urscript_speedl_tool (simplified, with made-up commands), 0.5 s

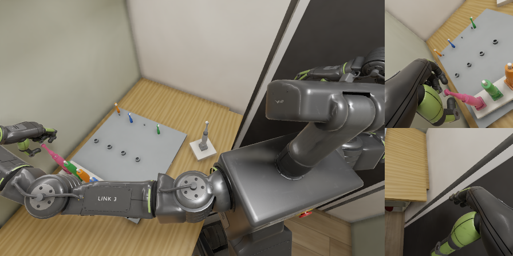R 458 497 536, 0 100 1, -57 0 82, 96, tips 15 -12 123, 21 106 124, 4 106 125, -13 107 122, -28 104 102. L -485 613 343, 0 100 0, -53 0 -85, 16, tips 17 -25 106, 17 -69 107, 6 -43 74, -10 -41 66, -21 -39 59. Base. Camera 848, 4 81 58, 100 -5 0

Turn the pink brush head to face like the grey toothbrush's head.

right: speedl(in_tool([0.000, 0.001, 0.000, 0.00, 0.00, 0.00]), a=5)
right: rq_move(0)
right: set_thumb([0.000, 0.000, 0.000])
right: set_index([0.000, 0.000, 0.000])
right: set_middle([0.000, 0.000, 0.000])
right: set_ring([0.000, 0.000, 0.000])
right: set_little([0.000, 0.000, 0.000])
left: speedl(in_tool([-0.005, 0.003, -0.003, 0.01, 0.00, -0.02]), a=5)
left: rq_move(227)
left: set_thumb([0.000, 0.006, 0.000])
left: set_index([0.002, 0.009, 0.000])
left: set_middle([0.000, 0.000, 0.000])
left: set_ring([0.000, 0.000, 0.000])
left: set_little([0.000, 0.000, 0.000])
set_base([0.000, 0.000, 0.000])
